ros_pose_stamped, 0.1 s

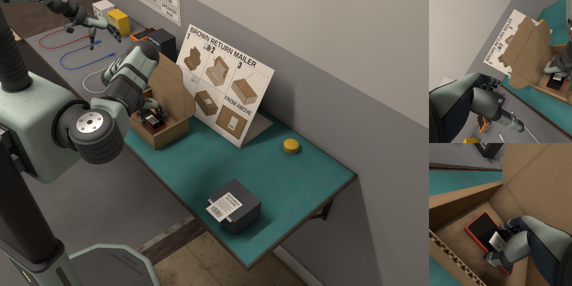R 484 23 878, -1 0 -100, 97 -24 -1, 54, tips 13 9 104, 17 77 107, 3 75 105, -11 75 102. L 493 194 1139, 8 -6 -100, -82 56 -10, 81, tips 13 10 103, 18 -89 104, 3 -89 105, -11 -90 102. Base. Camera -312 -770 1868, 59 37 -72, 54 -84 1
right_pose: {position: {x: 0.4842, y: 0.0233, z: 0.8781}, orientation: {x: -0.788, y: -0.615, z: 0.004, w: 0.002}}
right_gripper: {position: 0.0544}
right_thumb: {thumb_x: 0.0125, thumb_y: 0.0087, thumb_z: 0.1044}
right_index: {index_x: 0.0175, index_y: 0.0765, index_z: 0.1066}
right_middle: {middle_x: 0.0033, middle_y: 0.0749, middle_z: 0.1053}
right_ring: {ring_x: -0.0105, ring_y: 0.0750, ring_z: 0.1021}
left_pose: {position: {x: 0.4934, y: 0.1937, z: 1.1391}, orientation: {x: -0.466, y: 0.883, z: -0.044, w: 0.022}}
left_gripper: {position: 0.0806}
left_thumb: {thumb_x: 0.0126, thumb_y: 0.0103, thumb_z: 0.1033}
left_index: {index_x: 0.0177, index_y: -0.0890, index_z: 0.1043}
left_middle: {middle_x: 0.0034, middle_y: -0.0895, middle_z: 0.1053}
left_ring: {ring_x: -0.0106, ring_y: -0.0901, ring_z: 0.1021}
base: {forward: 0.0000, left: 0.0000, turn_left: 0.000}

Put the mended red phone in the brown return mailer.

right_pose: {position: {x: 0.4841, y: 0.0222, z: 0.8765}, orientation: {x: -0.788, y: -0.615, z: 0.003, w: 0.003}}
right_gripper: {position: 0.0396}
right_thumb: {thumb_x: 0.0107, thumb_y: 0.0250, thumb_z: 0.1024}
right_index: {index_x: 0.0174, index_y: 0.0741, index_z: 0.1073}
right_middle: {middle_x: 0.0040, middle_y: 0.0633, middle_z: 0.1040}
right_ring: {ring_x: -0.0103, ring_y: 0.0711, ring_z: 0.1021}
left_pose: {position: {x: 0.4935, y: 0.1936, z: 1.1390}, orientation: {x: -0.466, y: 0.883, z: -0.043, w: 0.023}}
base: {forward: -0.0001, left: 0.0001, turn_left: 0.000}
